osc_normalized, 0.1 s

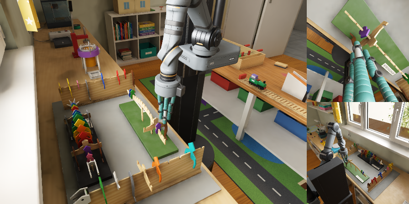R 274 -351 140, -2 -3 -100, -3 -100 3, 24. Base. Camera 898 -714 710, -74 37 -56, 44 90 0

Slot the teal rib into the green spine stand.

[0.108, -0.005, 0.153, -0.001, 0.000, -0.132, 0.62, 0.000, 0.000, 0.000]
